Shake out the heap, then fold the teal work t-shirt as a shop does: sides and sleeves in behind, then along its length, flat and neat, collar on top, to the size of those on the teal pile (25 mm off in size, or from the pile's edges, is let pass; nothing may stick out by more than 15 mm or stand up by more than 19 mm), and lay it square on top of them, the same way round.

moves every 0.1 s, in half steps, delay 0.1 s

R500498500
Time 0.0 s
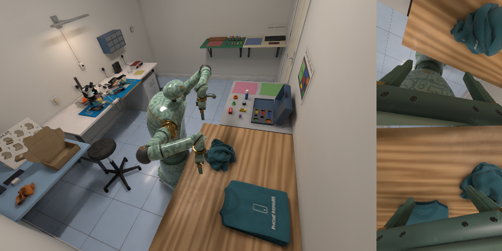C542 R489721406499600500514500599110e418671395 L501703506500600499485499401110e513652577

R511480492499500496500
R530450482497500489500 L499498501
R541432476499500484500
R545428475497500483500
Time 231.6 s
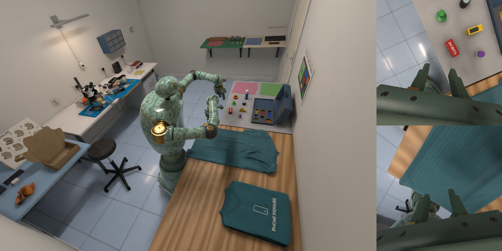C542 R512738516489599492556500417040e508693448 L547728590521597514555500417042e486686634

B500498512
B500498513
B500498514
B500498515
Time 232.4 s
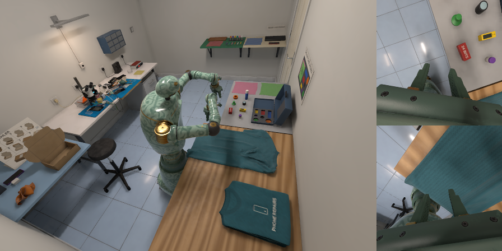C542 R511738522489599491563500422040e513693455 L539728599520597516563500422042e474686638

B501498517
B500497517
B500497517
B500498517
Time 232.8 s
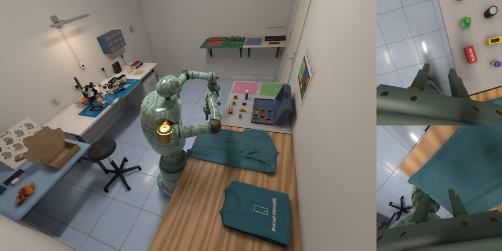C542 R510738526490599491567500426040e515693458 L534728604519597517567500426042e468686640

B500498516
B500498515
B500498514
B500498513
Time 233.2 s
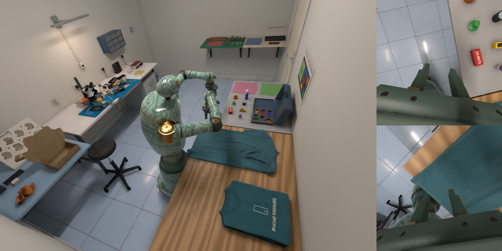C542 R509738530490599490570500429040e518693462 L529728609518597518570500429042e461686641

B500499512
B500499511
B500499510
B500499508
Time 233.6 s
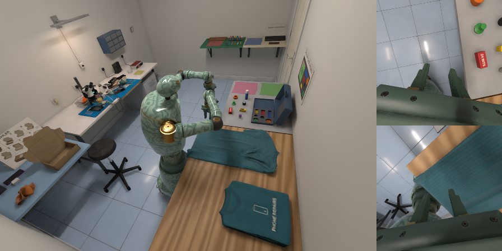C542 R508738532491599490573500432040e519693465 L526728612517597518573500431042e456686642

B500499507
B500499505
B500499503
hold
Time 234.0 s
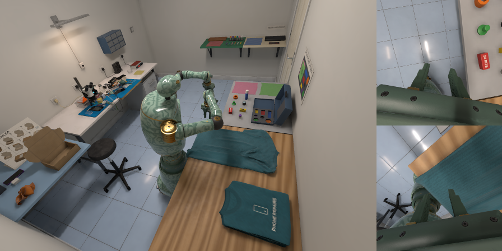C542 R508738533491599490574500433040e520693466 L524728613517597519574500432042e454686642

B500500501
hold
B500500501
B500500502
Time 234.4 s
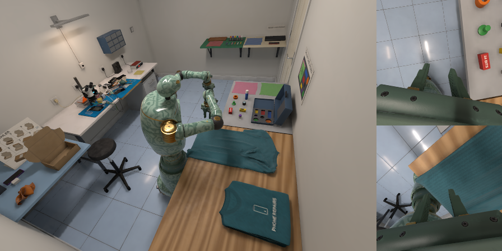C542 R508738533491599490574500433040e520693467 L524728614517597519574500433042e454686642

B500500503
B500500503
B500499503
B500499504
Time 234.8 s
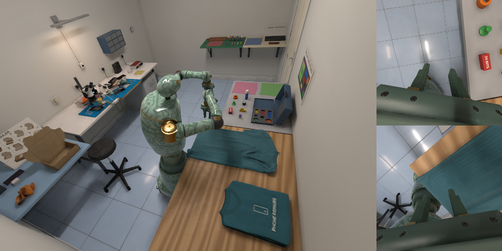C542 R507738534491599490575500434040e520693467 L523728615517597519575500433042e453686642

B500500505
B500500505
B500499505
B500499506
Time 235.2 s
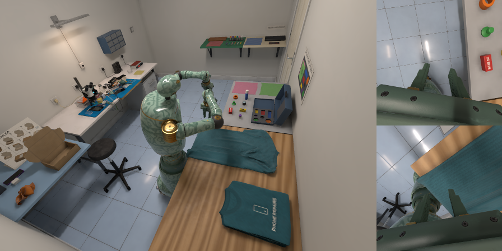C542 R507738535491599489576500435040e521693469 L521729616517597519576500435042e451686643

B500499507
B500499507
B500499507
B500499507
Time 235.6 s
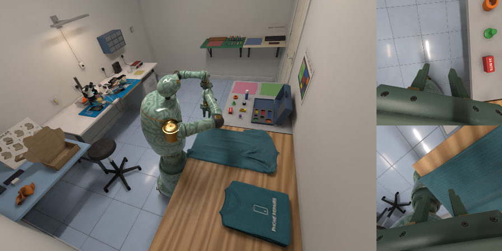C542 R506738537491599489577500436040e521693471 L519728618516597519577500436042e448686643

B500499508
B500499508
B500499508
B500499509
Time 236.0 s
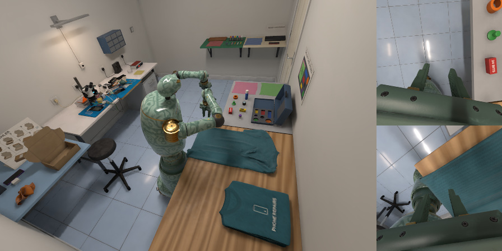C542 R505738538492599489579500438040e522693473 L516728620516597520578500438042e444686643

B500499509
B500499509
B500499508
B500499509
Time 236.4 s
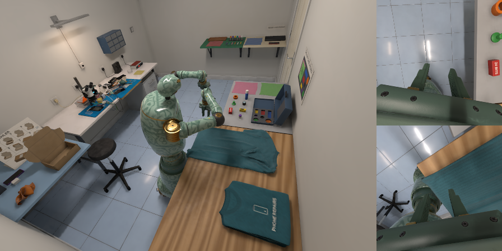C542 R504738540492599489580500440040e523693475 L513728622515597520580500440042e441686643

B500499509
B500498509
B500498508
B500499508
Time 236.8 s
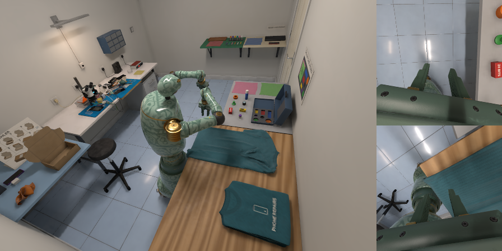C542 R504738542492599489582500443040e524693477 L510728624515597521582500442042e437686643

B500499508
B500499508
B500499508
B500499508
